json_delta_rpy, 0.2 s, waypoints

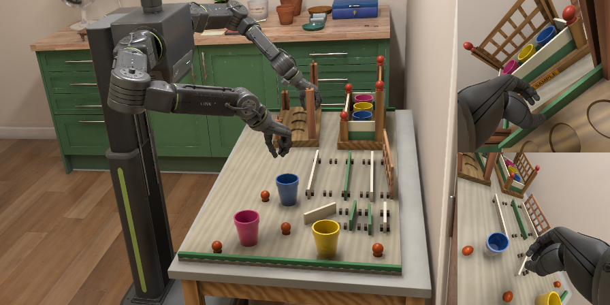R 481 -281 225, 0 0 -100, 76 64 0, 6, tips 12 30 104, 20 49 105, 5 49 106, -8 34 55, -18 33 50. L 480 369 103, 1 0 -100, -99 -16 -1, 24, tips 13 -19 104, 20 -57 105, 5 -57 105, -8 -34 55, -18 -33 50. Base. Camera 780 -1673 910, -27 86 -43, 96 26 -10

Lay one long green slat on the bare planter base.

{"right": {"position": {"x": -0.6, "y": 0.0, "z": 0.1}, "thumb": {"thumb_x": 0.0, "thumb_y": 0.3, "thumb_z": 0.6}, "index": {"index_x": -0.4, "index_y": 0.3, "index_z": 0.7}, "middle": {"middle_x": 0.0, "middle_y": 0.2, "middle_z": 0.1}, "ring": {"ring_x": 0.0, "ring_y": 0.0, "ring_z": 0.1}, "little": {"little_x": 0.2, "little_y": 0.0, "little_z": 0.1}}, "left": {"grip": 0.17, "thumb": {"thumb_x": 0.0, "thumb_y": -3.0, "thumb_z": 0.0}, "index": {"index_x": 1.0, "index_y": 0.0, "index_z": 0.0}, "middle": {"middle_x": 1.0, "middle_y": 0.0, "middle_z": 0.0}, "ring": {"ring_x": 0.0, "ring_y": 0.0, "ring_z": 1.0}, "little": {"little_x": 0.1, "little_y": 0.0, "little_z": -0.1}}, "base": {"forward": -0.1, "left": -0.1, "turn_left": 0.0}}
